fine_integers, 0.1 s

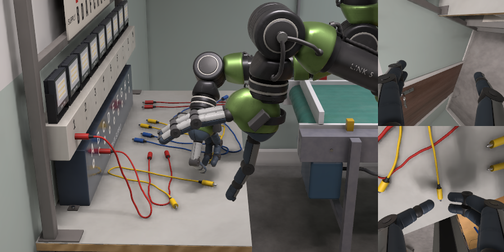R 387 -175 43, -8 -1 -100, -38 -93 4, 23, tips 0 -20 130, 12 20 131, -12 19 130. L 389 252 260, 71 7 -70, -70 -7 -71, 126, tips 0 75 145, 12 -74 147, -12 -74 147. Base. Camera 367 1064 645, 5 -93 -37, -100 -4 -2
38744,-17515,4349,30594,-5983,-1263,2287,0,-2036,12990,1152,1985,13102,-1151,1937,13046,38899,25164,26050,-18267,16537,-6912,12610,0,7518,14543,1151,-7405,14655,-1152,-7405,14655,0,0,0

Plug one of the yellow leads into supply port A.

38706,-17498,2908,30596,-5971,-1260,2300,0,-2076,13000,1151,2011,13059,-1152,2008,13078,38901,25160,26047,-18276,16543,-6910,12610,0,7519,14543,1152,-7410,14652,-1151,-7410,14652,-1,1,1
